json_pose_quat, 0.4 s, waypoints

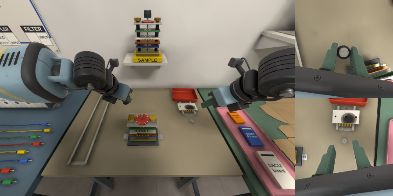R 492 -232 158, 47 12 -87, 27 -96 1, 35. L 544 93 134, 46 -22 -86, -42 -91 1, 26. Base. Head 0 43. Camera 217 -1 441, 73 0 -68, 0 -100 0
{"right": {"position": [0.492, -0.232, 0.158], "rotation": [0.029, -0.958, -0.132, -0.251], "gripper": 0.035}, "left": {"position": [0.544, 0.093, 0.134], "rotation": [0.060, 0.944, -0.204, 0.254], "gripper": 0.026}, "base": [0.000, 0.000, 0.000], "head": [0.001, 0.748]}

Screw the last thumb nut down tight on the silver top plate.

{"right": {"position": [0.494, -0.241, 0.158], "rotation": [0.028, -0.957, -0.132, -0.256]}, "left": {"position": [0.470, 0.051, 0.181], "rotation": [0.054, 0.949, -0.180, 0.253], "gripper": 0.000}, "head": [0.001, 0.747]}
